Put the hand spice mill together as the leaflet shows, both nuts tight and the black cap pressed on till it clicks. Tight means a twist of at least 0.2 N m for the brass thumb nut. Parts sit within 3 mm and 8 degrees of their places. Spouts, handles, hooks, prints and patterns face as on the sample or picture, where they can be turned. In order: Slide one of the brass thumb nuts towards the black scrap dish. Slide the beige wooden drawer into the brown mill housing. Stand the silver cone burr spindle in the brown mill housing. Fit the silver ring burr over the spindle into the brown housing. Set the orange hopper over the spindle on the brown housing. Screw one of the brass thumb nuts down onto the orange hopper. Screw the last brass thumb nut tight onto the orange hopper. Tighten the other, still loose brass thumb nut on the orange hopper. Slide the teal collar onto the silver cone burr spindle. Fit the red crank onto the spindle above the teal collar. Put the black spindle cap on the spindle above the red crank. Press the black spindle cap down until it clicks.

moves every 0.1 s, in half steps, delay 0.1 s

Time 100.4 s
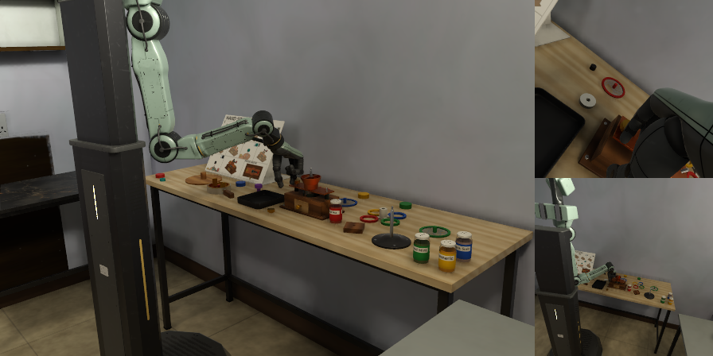C514 R513615687500600501575500566021t520527648i520581649m508552590r487548580e410576668

R529500530500500500500i499504501
R537500512i499505501
R540500492i498507501
R535498475i498507500
R518500460i498502500
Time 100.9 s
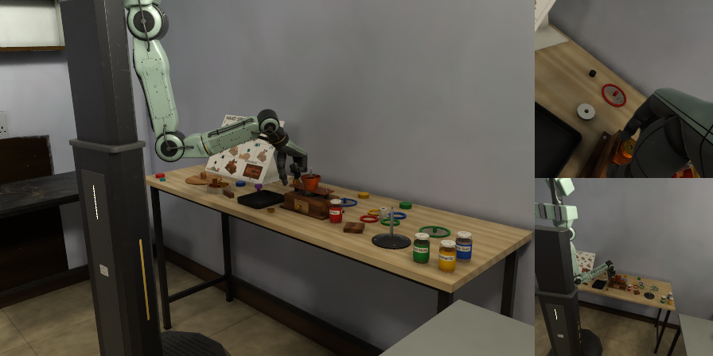C514 R519616694500600500574500567024t520527648i520587650m508553590r487548580e416576668

R496500457i499499500
R475500465
R461500483i500496499
R455500505i500495499
R463502529i500494499
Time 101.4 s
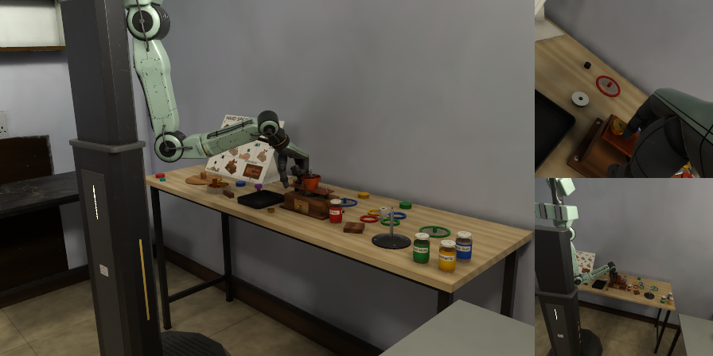C514 R517615684501600500575499566026t520527648i519591650m508553590r487548580e414576667

R482502548i500498500
R506502546
R528500534i499503501
R541500514i499504501
R544500494i498507501
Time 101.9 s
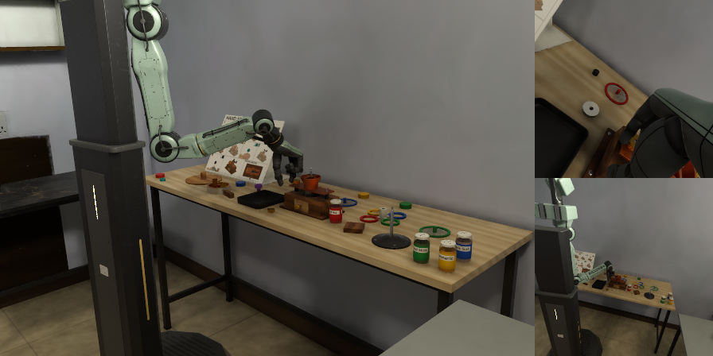C514 R514616693500600500575500567021t520527648i520580649m508552590r487548580e411576668

R535498475i497507501
R517500461i498502500
R496500457
R475498465i499498499
R461500483i500496499
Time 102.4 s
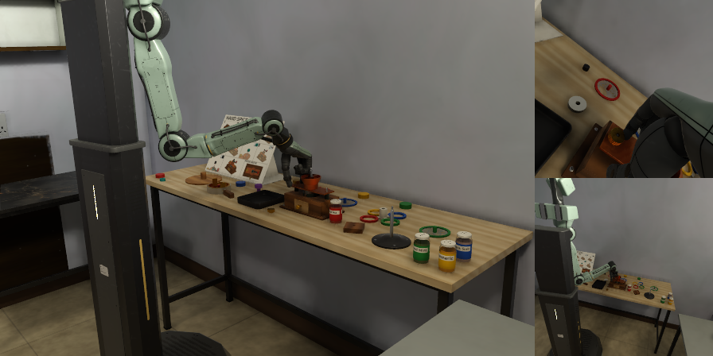C514 R521616687500600500575500567026t520527648i519590651m508553590r487548580e417576668

R456502506i500494499
R463502529i500494499
R482500548i499498500
R506502546
R528500534i499502501
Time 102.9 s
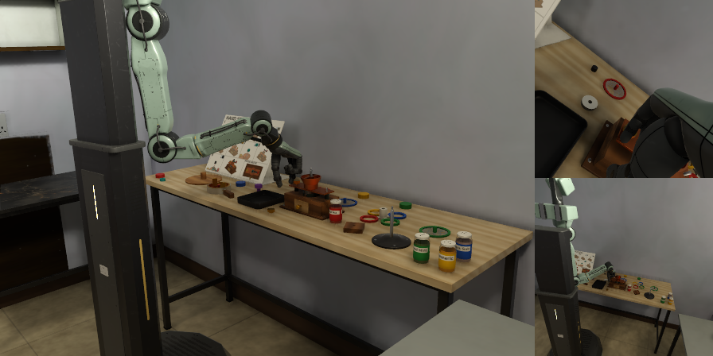C514 R512615689500600500575500566022t520527648i520582649m508552589r487548580e409576668

R541500514i498504501
R544500494i498506501
R538498474i498507501
R521500459
R497500456
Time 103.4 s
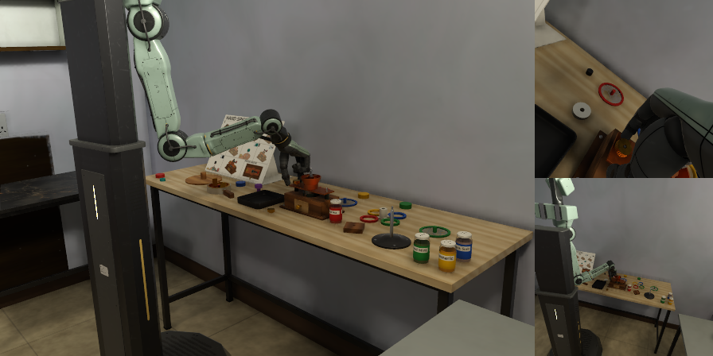C514 R521616692500600500574500567024t520527648i519588651m508553590r487548580e417576668

R474498462i499498499
R460500482
R454500506i500497499
R463500529
R485502547i499499500
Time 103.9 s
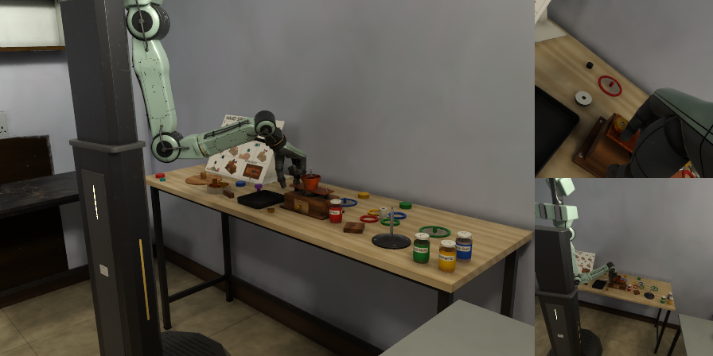C514 R514615684501600500575499566023t520527648i519586650m508553590r487548580e411576668

R511502547i499500500
R531500534
R541500514i498504500
R545500493i498506501
R537498483i498506501
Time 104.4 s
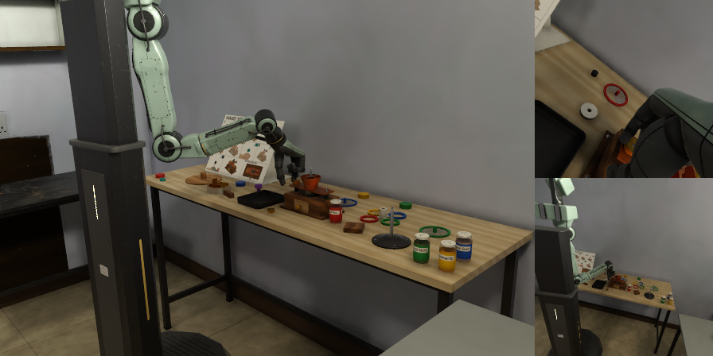C514 R516616694500600500574500567021t520527648i520582649m508553590r487548580e413576668

hold
R503498495
Ri500498500
hold
hold
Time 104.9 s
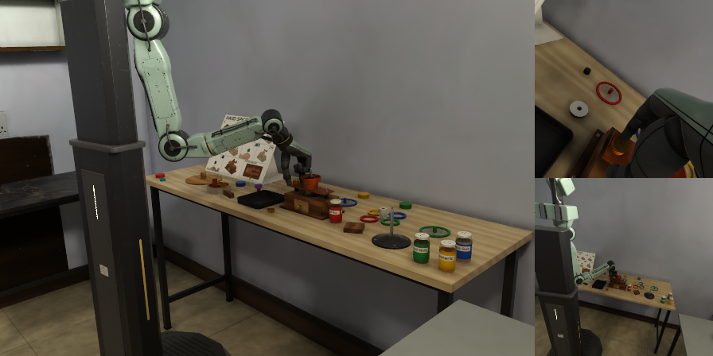C514 R521615692500600500575500567024t520527648i519588650m508553590r487548580e418576668

R503502481i500498499
R500500462i500498499
R485500460i501496499
R467500470
R455500493
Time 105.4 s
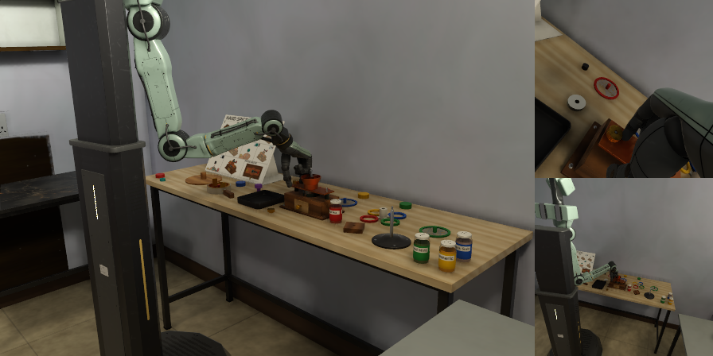C514 R520616686500600500575500567024t520527648i519587650m508553590r487548580e417576667

R453500518i500497500
R473502540
R499500547i500500501
R523500538i500502500
R536500522
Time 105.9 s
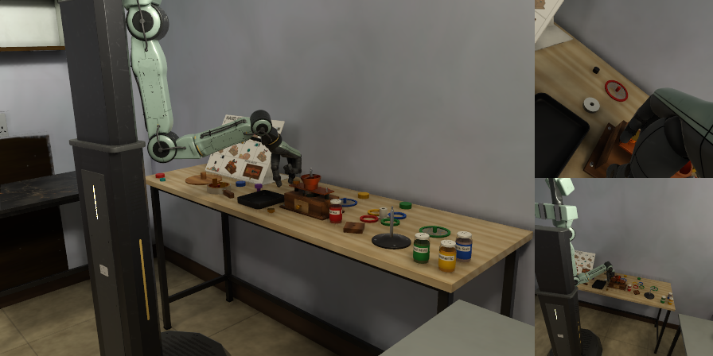C514 R512616691500600500575500567022t520527648i520582650m508552590r487548580e409576668

R541500502i499506500
R541498488i498508501
R530498483i497507501
hold
Ri500499500
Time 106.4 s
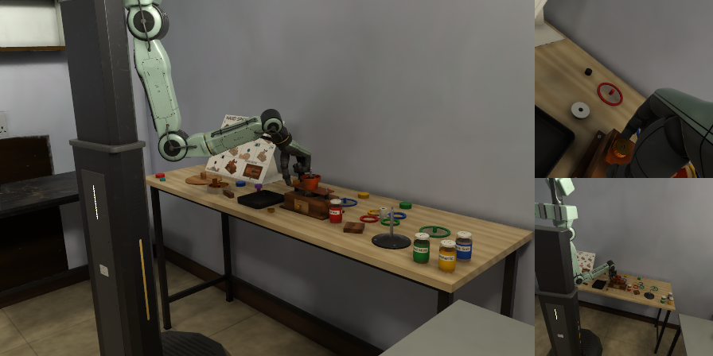C514 R521616693500600500574500567024t520527648i520588650m508553590r487548580e418576668

Ri500497500
hold
Ri500497500
R503500499i500498500
R505498503t500504500i501495499m500500499r500500499
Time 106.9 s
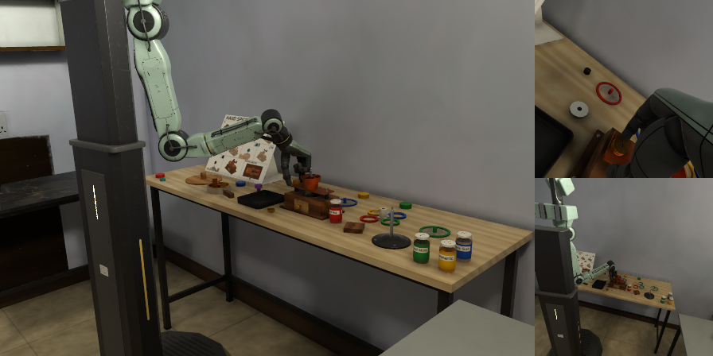C514 R521616692500600500575500567024t520527648i519587650m508552590r487548580e418576668

R504484505t501509499i502490498m500500496r500500497
R501462503500498500500t501515497i502485497r500500496
R484460488500494500500t501513497i502487497m500500496r500500496
R458476462500486500500t499494501i499506501m500500503r500500503
R437504446500482500500m500500503
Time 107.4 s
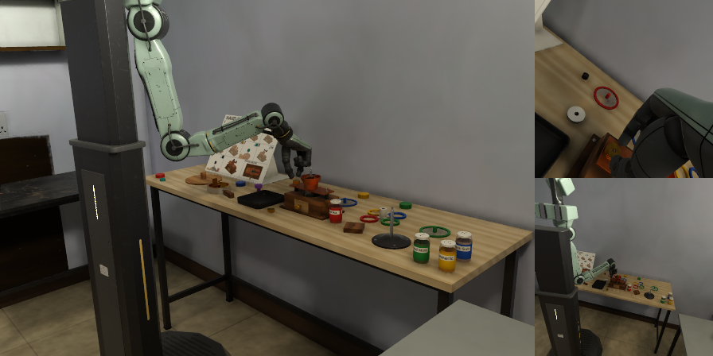C514 R521609692500600500573500568003t521541646i522573647m508552585r487548576e419575668

R430532442499478502500t499489502i498509502
R434554447499478502500i499503501m500500502
R445566456499480502500
R461564468499484502500
R478554482499490502500
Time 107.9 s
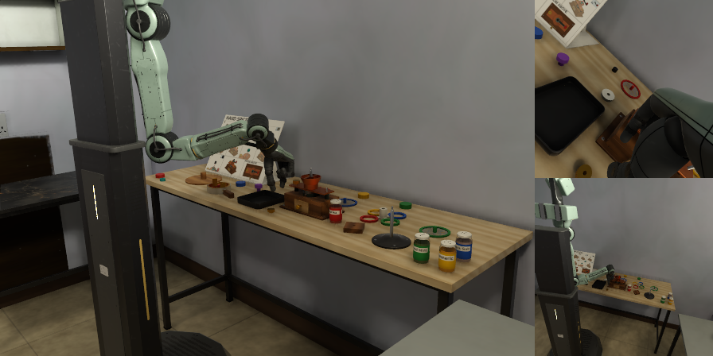C514 R504619677501600500559499581020t519529648i520584650m508552589r487548580e407576668

R493536493
R498514499500498500500
R500502500
hold
hold
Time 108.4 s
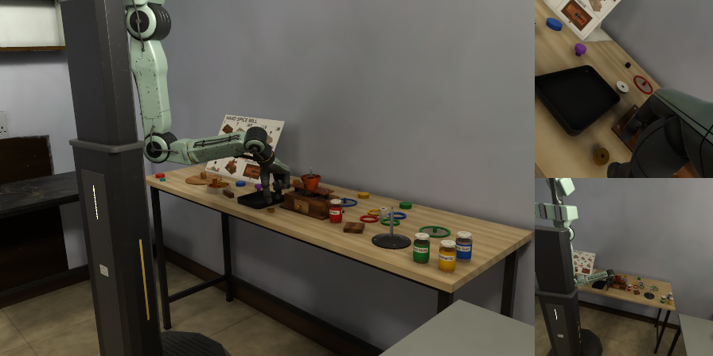C514 R501627675500600500555500584020t519529648i520584650m508552590r487548580e405576668

hold
hold
R500498500
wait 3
R492516505
R485532509
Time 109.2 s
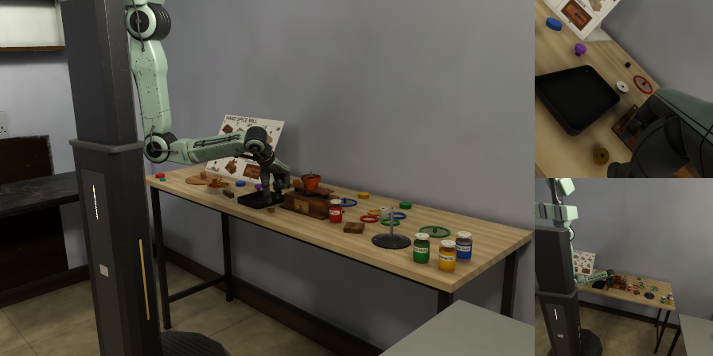C514 R501627675500600500555500584020t519529648i520584650m508552590r487548580e405576668

R486536508499500502500
R492534505
R496528502
R499520502
R500510500
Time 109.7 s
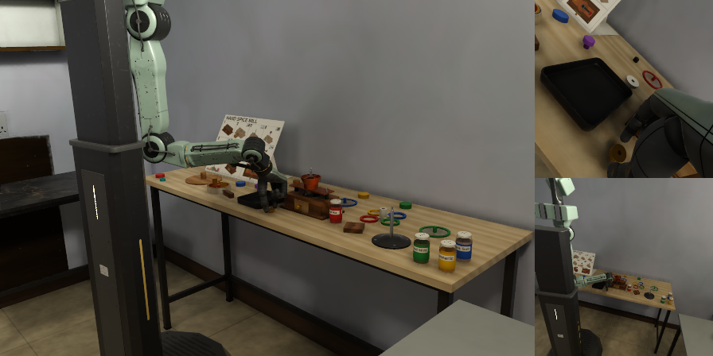C514 R498636677499600500555501584020t519529648i520584650m508552590r487548580e403576669

hold
R500500500
hold
Rt500502500i500498500
Rt500505500i500495500
hold
Rt500504500i501495500
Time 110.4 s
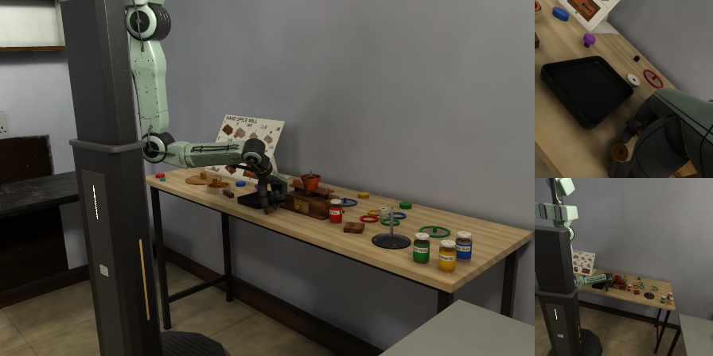C514 R498637677500600500555500584016t520532648i520581650m508552590r487548580e402576669

Rt500503500i501495500
Rt500503500i501495500
Rt500503500i500498500
Ri500496499m500500499
Rt501508498i501491497m500500497r500500497
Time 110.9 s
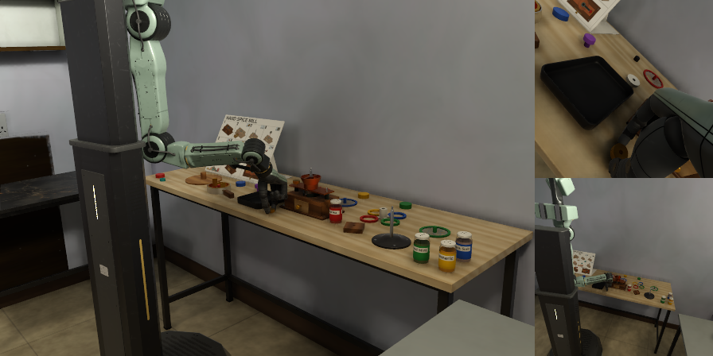C514 R498637677500600500555500584010t520535649i521576650m508552590r487548580e402576669

Rt501513496i502485495m500499496r500500496
Rt501514496m500500496
Rt501515496i502486496m500500496r500500497
Rm500500496r500500497
Rm500500496r500500497
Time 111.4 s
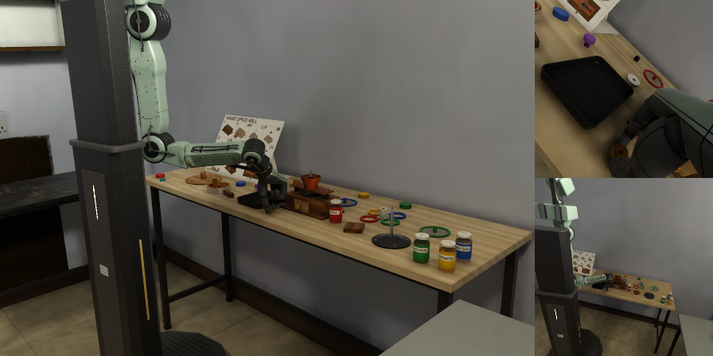C514 R498637677500600500555500584009t519536648i521575650m508552584r487549575e402576669

Rm500500496r500501497
R500496500m500500496r500501497
R501480498
R502460497500496500500m500501497r500501497
R509438494500492500500
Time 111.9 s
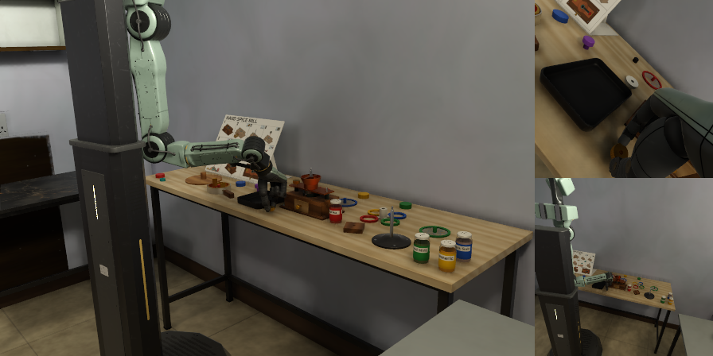C514 R498634676500600500554500584009t519536648i521575650m509552578r487550571e402576669

R517422487500490500500
R530420474500486500500m500501499r500501498
R545426462502484501500
R559434459501482503500
R571444462499482502500
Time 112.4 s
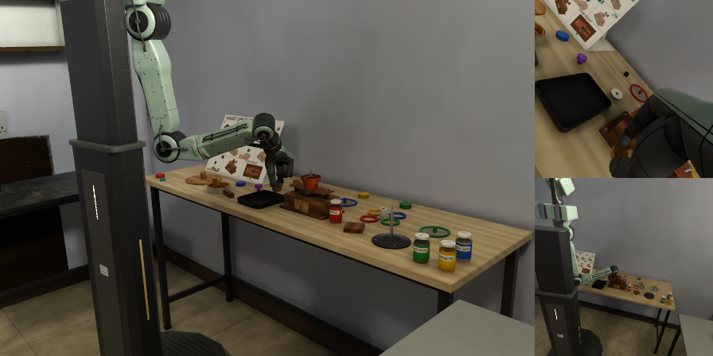C514 R506614670500600500543500590009t519536648i521575650m509554576r487551567e415576665

R582450471500482500500
R586454483500482500500
R589458497500482500500
R591464505500482500500
R590480507500484500500
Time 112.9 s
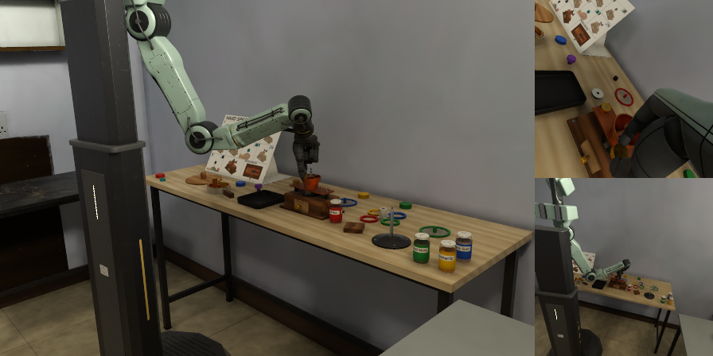C514 R530601665500600500527500596009t519536648i521575650m509554576r487551567e444568657

R587498508500486500500
R565526505499488497500
R537550505499490497500
R515554502
R504542500
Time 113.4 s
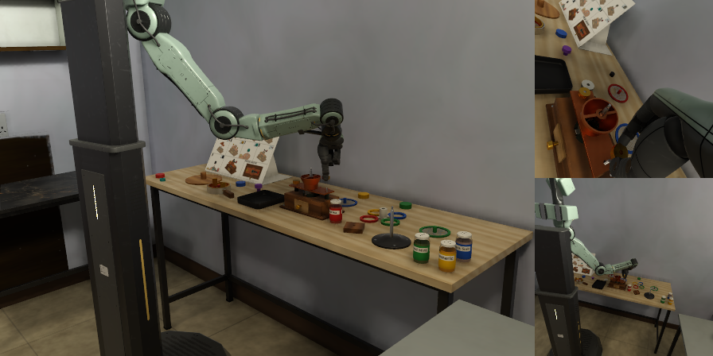C514 R547607667499600500514500599009t519536648i521575650m509554576r487551567e464556654

R498526499
hold
hold
hold
R500500500
R500502500500498500500t503515496
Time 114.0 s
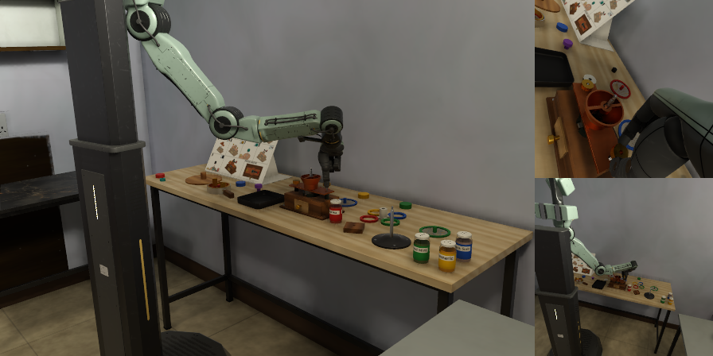C514 R547611666500600500515500599009t519536648i521575650m509554576r487551567e464556654

R500504500
R500506500
R500506500
R500506500
R500506500
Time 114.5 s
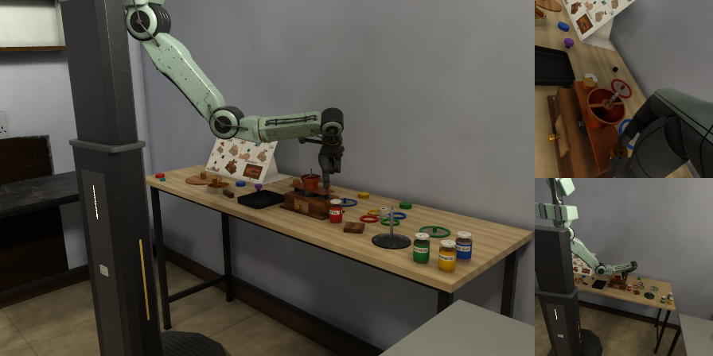C514 R547613666500600500514500599009t520536648i521575650m509554576r487551567e465555654

R499508502
R499510502
R500508500500504500500
R500504500500526500500
R500500500501550498500
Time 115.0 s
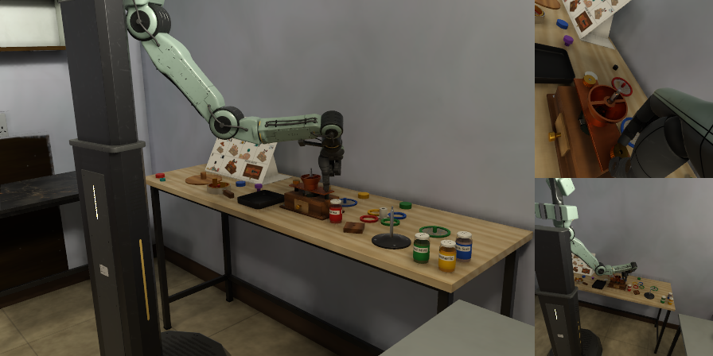C514 R548615667499600500518500598009t520536648i521575650m509554576r487551567e464556654

R500500500499560497500
R500502500500560500500
R500500500500560500500
R500500500500556500500
R500500500499534497500
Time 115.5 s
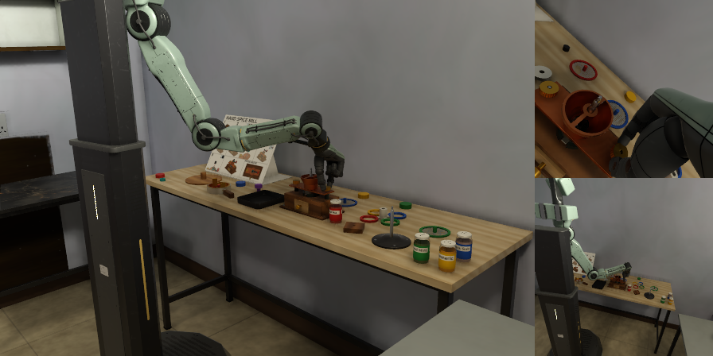C514 R547615666499600500567500574009t520536648i521575650m509554576r487551567e449565658

hold
R500500500500502500500
hold
hold
R498502496t501511497i502489497
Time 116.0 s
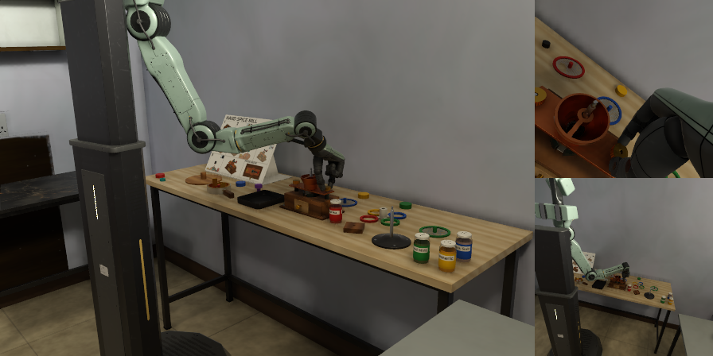C514 R548615666500600500575500566009t520536648i521575650m509554576r487551567e445568660

R495504492t500504499i500496499
R493504489t500499500i500499500
R492504483i500499499
R493506470t500497500i500498499
R492506457t500497500i500496499
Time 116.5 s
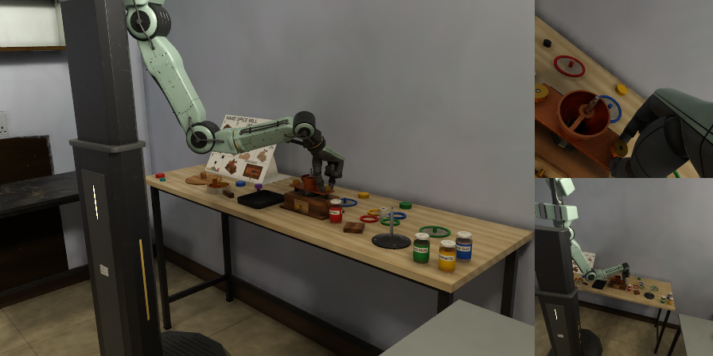C514 R547615664500600500574499567013t520536648i520582651m509554576r487551567e444568659

R479504458t500496500i501494498
R464502468t500493500i501497498m500499504r500499504
R453500492t500493500i501500498m500499507r500497507
R453500518i500503500m499500507r500498509
R474502538i500504501m499500507r500499507
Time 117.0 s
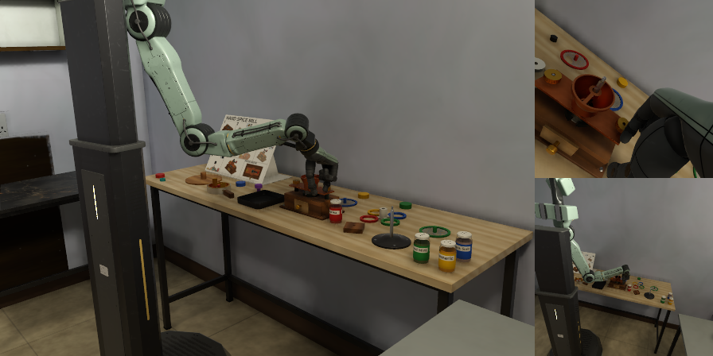C514 R539615657501600500575499566021t520528648i520582649m509553581r487549572e439570657

R498502544i499504501m500499506r500500505
R520502536r500500503
R536502522i499506501m500500503
R543500503i498507501
R540498485t500500501
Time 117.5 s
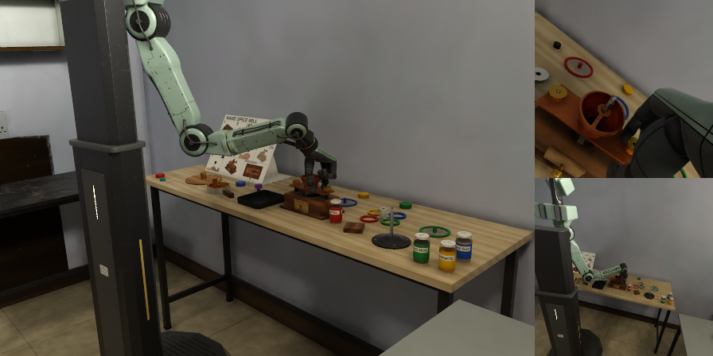C514 R541616666500600500574500567022t520527648i521584650m508552589r487549579e438570660

R526498467m500500501
R507500459
R484500462i500498500
R468500473
R458500495i500495499
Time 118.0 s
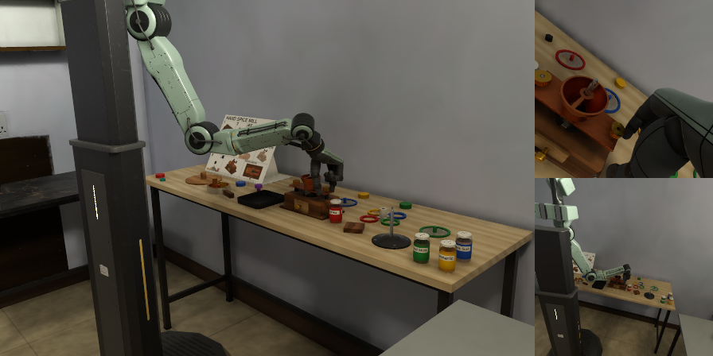C514 R544615657500600500575500566026t520527649i519592651m508552590r487549579e443568657

R456500517i501493499
R467502541i500495499
R491502551
R518502542
R536502525
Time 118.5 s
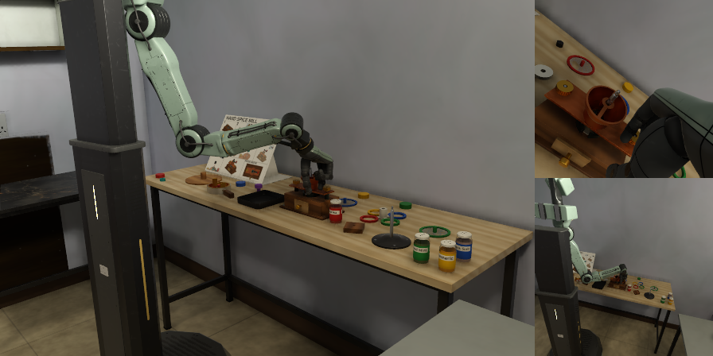C514 R537615664500600500575500566022t520527649i520583649m508552590r487549579e436571660

R541500502i499503501
R539498482
R527498465i499503501
R506500457i499499500
R484500462
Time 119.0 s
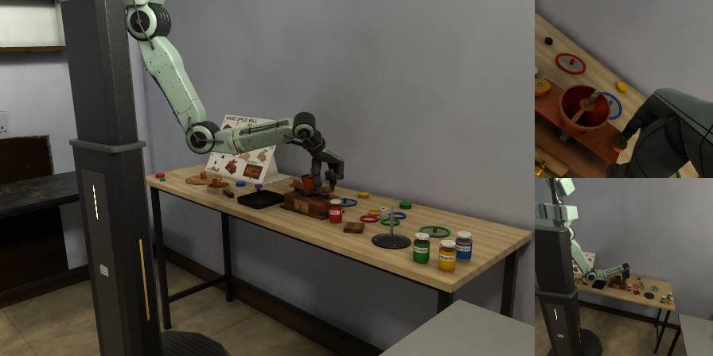C514 R546615662500600500574500567025t520527649i519589651m508552590r487549579e444568659

R468500473i500496499
R457500494i500495499
R454502516i500494499
R470502540
R493502550
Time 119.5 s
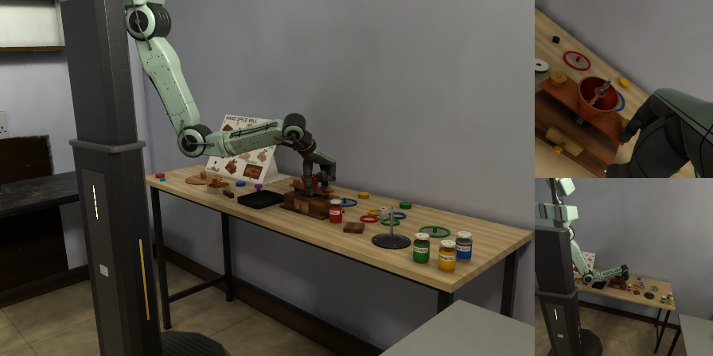C514 R538615658501600500575499566022t520527649i520583650m508552590r487549579e437570658

R518502539
R536502522i499503500
R544500502
R540498485i499506501
R527498484i499504501
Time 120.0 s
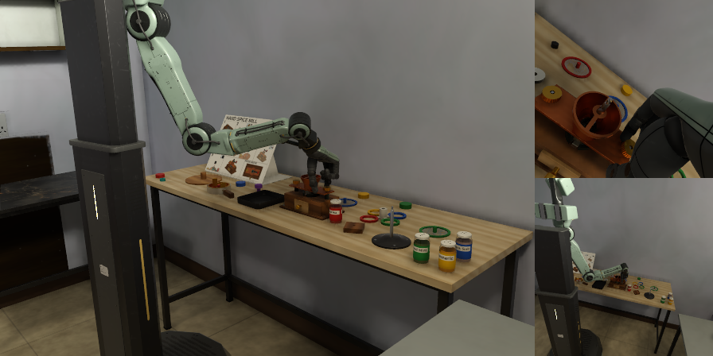C514 R544616666500600500574500567023t520527649i520586650m508552590r487549579e441569660

R508500491i499500500
Ri500499500
hold
Ri500498500
hold
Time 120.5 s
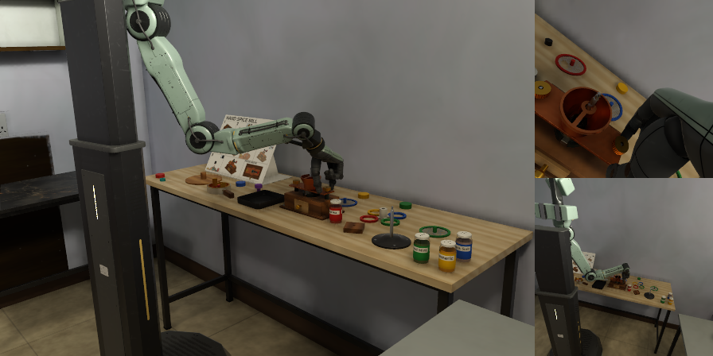C514 R546615664500600500575500567024t520527649i519588650m508552590r487549579e444568659

R499500490i500497499
R500500474
R492500464
R476500463i501494499
R462500478i501492499
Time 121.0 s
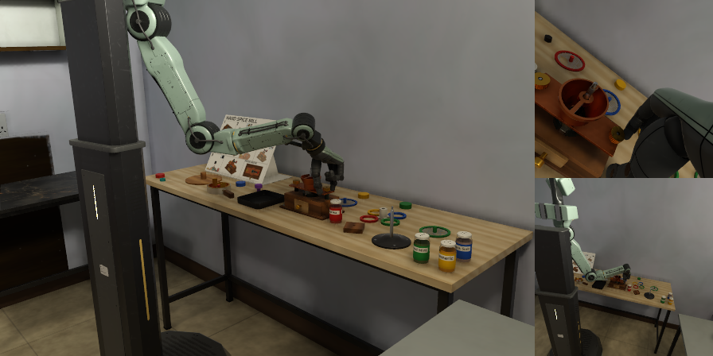C514 R545616659500600500575500566026t520527649i519590650m508552590r487549579e444568658

R452500505i501492499
R460500529i501494500
R483502546
R508502543i500501501
R529500530i499503500
